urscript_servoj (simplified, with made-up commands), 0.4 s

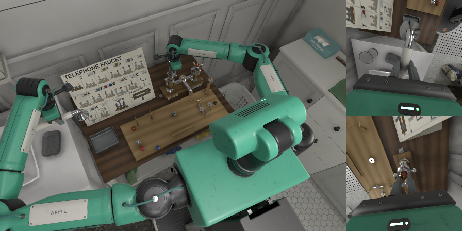R joints 85 19 -94 74 -93 83 -36, 682 -70 192, 0 1 -100, 100 3 0, 17. L joints 103 79 -94 105 -85 98 -56, 506 498 343, 0 0 -100, -99 -13 0, 23. Torso joints 737. Base. Camera -6 270 1141, 41 -23 -88, -38 -92 7
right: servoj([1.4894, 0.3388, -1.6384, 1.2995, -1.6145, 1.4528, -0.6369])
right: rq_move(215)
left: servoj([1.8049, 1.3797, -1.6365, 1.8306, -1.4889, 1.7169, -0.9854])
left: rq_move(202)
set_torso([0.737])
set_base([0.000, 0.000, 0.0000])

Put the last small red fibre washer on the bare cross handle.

right: servoj([1.4686, 0.3357, -1.6469, 1.2900, -1.6279, 1.4324, -0.6412])
right: rq_move(255)
left: servoj([1.8058, 1.3801, -1.6355, 1.8305, -1.4875, 1.7180, -0.9856])
left: rq_move(255)
set_base([0.000, 0.000, 0.0001])
